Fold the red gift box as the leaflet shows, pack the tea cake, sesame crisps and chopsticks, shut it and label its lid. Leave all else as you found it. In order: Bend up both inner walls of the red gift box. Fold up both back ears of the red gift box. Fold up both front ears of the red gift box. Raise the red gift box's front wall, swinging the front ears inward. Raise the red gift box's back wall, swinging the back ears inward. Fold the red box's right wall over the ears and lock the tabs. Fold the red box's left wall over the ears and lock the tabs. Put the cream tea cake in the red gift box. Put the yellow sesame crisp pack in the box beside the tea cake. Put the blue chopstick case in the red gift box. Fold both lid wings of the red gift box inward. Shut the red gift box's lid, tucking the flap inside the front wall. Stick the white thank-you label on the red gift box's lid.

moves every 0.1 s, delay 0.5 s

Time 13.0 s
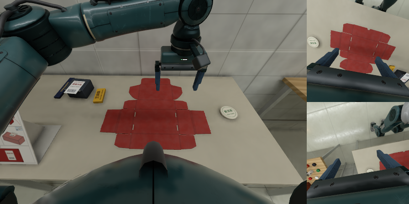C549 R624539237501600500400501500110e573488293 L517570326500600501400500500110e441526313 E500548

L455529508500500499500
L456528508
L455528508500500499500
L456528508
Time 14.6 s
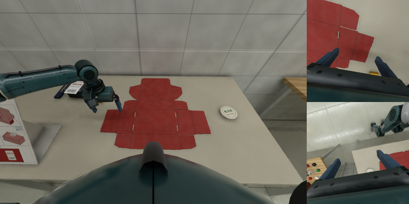C549 R624539237501600500400501500110e574488293 L444617341506600500400506501110e387549288 E500548

hold
hold
hold
R500500499499500500500
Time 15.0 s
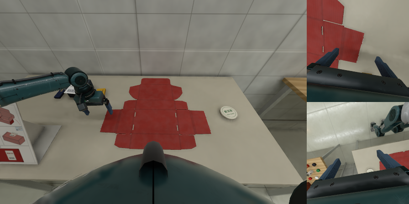C549 R624539237501600500400501500110e574488293 L435622343507600500400507502110e385550285 E500548

R501500498498500500500
R501499498497499499500
R501499497495499499500
R501499496494499499500e501510508
R502499495493499499500e502512509
R502498494492498499500e502513509
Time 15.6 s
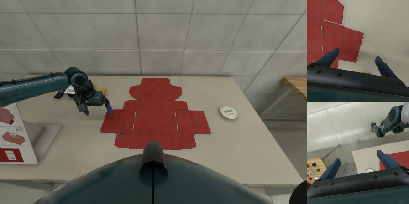C549 R624539237501600499400501500110e574488293 L435622343507600500400507502110e385550285 E500548

R502497493491498499500e501514510
R502496493490498498500e501516511
R503496493489498498500e500518512
R503495492487498499500e500520512
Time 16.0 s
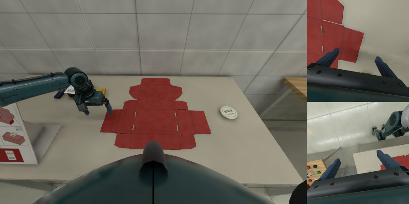C549 R625539235503600491400502499110e574492296 L435622343507600500400507502110e385550285 E500548

R503494491486497499500e501522512
R502492491485497499500e501524513
R502491492484497499500e501527513
R503489492483496499500e501529512
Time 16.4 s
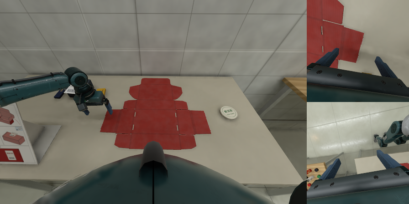C549 R626537232505597477400504495110e574498300 L435622343507600500400507502110e385550285 E500548

R503487492482496499500e501531511
R503485493481496499500e501534511
R503484494480496499500e501536510
R503482496479496500500e501537508
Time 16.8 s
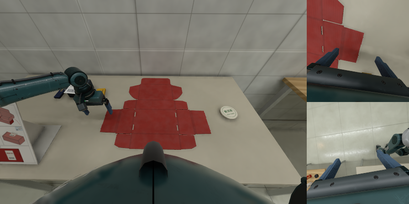C549 R627534229508590456401504490110e575508306 L435622343507600500400507502110e385550285 E500548

R503480497477496501500e501539506
R503478500476496501500e501542504
R503477502476496501500e502543501
R503476505475496502500e502545499
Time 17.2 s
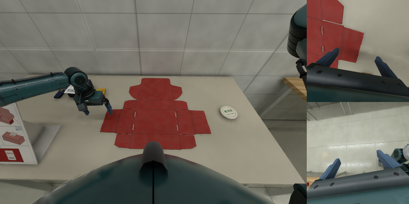C549 R628528226513575434401502483110e575522310 L435622343507600500400507502110e385550285 E500548

R502475509474496502500e501546496
R502475513473496502500e501549493
R502475517472496503500e502549489
R501475520471497503500e501548486
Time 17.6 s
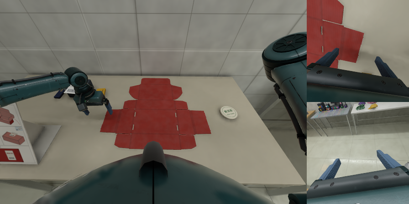C549 R629519226516548414403494478110e576539312 L435622343507600500400507502110e385550285 E500548

R501476524470498504500e502547482
R500478529470498504500e502548478
R500481534469498504500e502547474
R500484538468499504500e502545470
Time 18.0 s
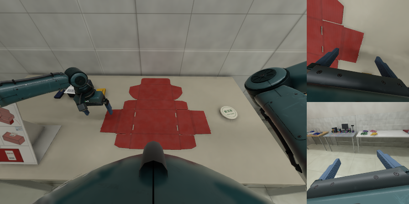C549 R630508231520513403404481477110e576559309 L435622343507600500400507502110e385550285 E500548

R499488541468500504500e503542466
R499492546468501504500e503541462
R498498549467501504500e503539459
R498503550467502503500e502535457
